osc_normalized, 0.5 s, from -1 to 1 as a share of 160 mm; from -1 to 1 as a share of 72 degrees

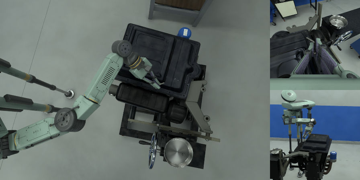R 388 734 1034, 76 26 -60, 32 -95 0, 4. Camera 476 552 1885, -14 9 -99, 56 83 0

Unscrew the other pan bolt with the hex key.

[-0.001, 0.004, -0.007, 0.000, 0.000, 0.000, 1.00]
